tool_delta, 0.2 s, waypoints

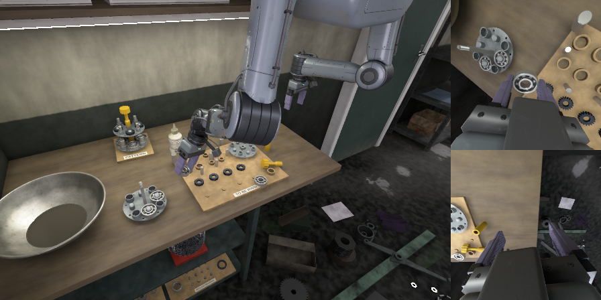R 360 517 1098, 0 100 0, 77 0 64, 94. L -128 594 679, -36 92 -12, 58 33 75, 51. Base. Camera 1519, 2 60 80, 100 -4 0

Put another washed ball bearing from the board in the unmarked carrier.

R500500500 L537468514504493486490 B500500500
